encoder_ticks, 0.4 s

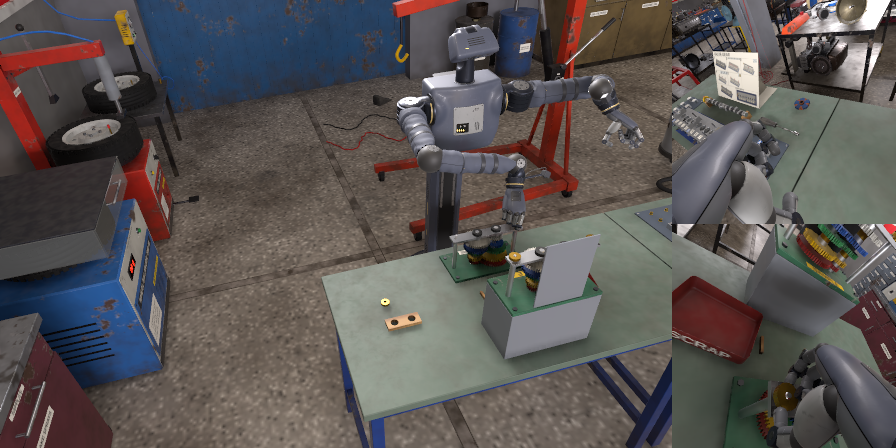R joints 85 7 -100 94 -130 92 -69, 533 34 148, 0 1 -100, 93 -36 0, 14, tips 16 25 107, 17 66 109, 6 43 74, -10 40 66, -21 39 59. L joints 75 88 -54 126 65 -91 95, 463 420 356, 28 -20 -94, -57 -82 1, 30, tips 16 -16 107, 16 -78 108, 6 -43 74, -10 -40 66, -22 -39 59. Torso joints 781. Base. Camera 1788 -723 1230, -80 7 -60, 15 98 -9
3019,2131,907,3120,564,3098,1268,14,16,25,107,17,66,109,6,43,74,-10,40,66,-21,39,59,2906,3049,1439,3480,2783,1010,3130,30,16,-16,107,16,-78,108,6,-43,74,-10,-40,66,-22,-39,59,781,0,0,2048

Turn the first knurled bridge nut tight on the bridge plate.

3018,2128,905,3118,565,3101,1266,0,19,45,98,21,47,98,6,43,69,-10,40,62,-20,39,56,2907,3046,1439,3480,2783,1007,3130,30,16,-15,107,16,-79,108,6,-43,74,-10,-40,66,-22,-39,59,781,0,0,2048
